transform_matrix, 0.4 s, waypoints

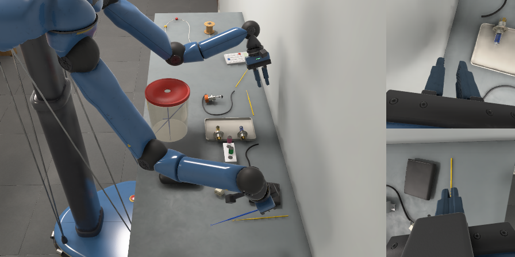R 630 -408 119, 38 31 -87, 26 -94 -22, 3. L 695 170 186, 27 -40 -88, -96 -11 -24, 23. Base. Camera 380 -1155 1096, 1 75 -66, 100 -2 0
right matrix: 0.886 0.258 0.385 0.630 0.141 -0.941 0.306 -0.408 0.441 -0.217 -0.871 0.119; gripper: 0.003
left matrix: -0.006 -0.964 0.266 0.695 -0.909 -0.105 -0.402 0.170 0.416 -0.244 -0.876 0.186; gripper: 0.023
base: 0.000 0.000 0.000

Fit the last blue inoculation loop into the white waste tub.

right matrix: 0.709 0.564 0.423 0.575 0.219 -0.747 0.627 -0.290 0.670 -0.352 -0.654 0.208; gripper: 0.000
left matrix: -0.006 -0.964 0.266 0.695 -0.910 -0.105 -0.402 0.170 0.416 -0.245 -0.876 0.186; gripper: 0.024
